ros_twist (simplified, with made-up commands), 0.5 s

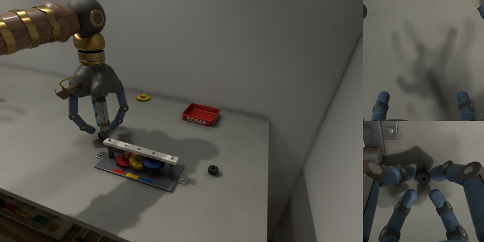R 574 -423 38, 1 0 -100, 69 73 1, 38, tips 0 -30 179, 28 0 178, 0 27 178, -28 0 179. L 516 76 134, -13 -71 -69, -94 -12 31, 195, tips 0 110 179, 110 0 179, 0 -110 179, -110 0 179. Base. Camera 142 -796 374, 82 26 -50, 34 -94 6

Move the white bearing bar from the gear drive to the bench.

right_twist: {linear: {x: 0.000, y: 0.000, z: 0.100}, angular: {x: 0.00, y: 0.00, z: 0.00}}
right_gripper: {position: 0.042}
right_thumb: {thumb_x: 0.000, thumb_y: 0.004, thumb_z: 0.000}
right_index: {index_x: 0.000, index_y: 0.000, index_z: 0.000}
right_middle: {middle_x: 0.000, middle_y: 0.000, middle_z: 0.000}
right_ring: {ring_x: 0.000, ring_y: 0.000, ring_z: 0.000}
left_twist: {linear: {x: 0.000, y: 0.000, z: 0.000}, angular: {x: 0.00, y: 0.00, z: 0.00}}
left_gripper: {position: 0.195}
left_thumb: {thumb_x: 0.000, thumb_y: 0.000, thumb_z: 0.000}
left_index: {index_x: 0.000, index_y: 0.000, index_z: 0.000}
left_middle: {middle_x: 0.000, middle_y: 0.000, middle_z: 0.000}
left_ring: {ring_x: 0.000, ring_y: 0.000, ring_z: 0.000}
cmd_vel: {linear: {x: 0.000, y: 0.000}, angular: {z: 0.000}}
